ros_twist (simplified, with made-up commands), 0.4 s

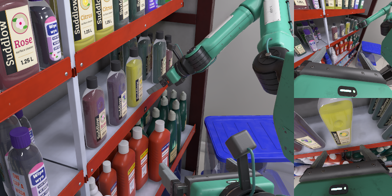R 285 -638 1166, 54 -54 -64, -70 -71 1, 110. L 512 64 1364, -10 -95 -29, -98 14 -10, 110. Camera 745 417 1713, -33 -82 -47, -93 37 0

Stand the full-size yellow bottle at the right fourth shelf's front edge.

finished: true
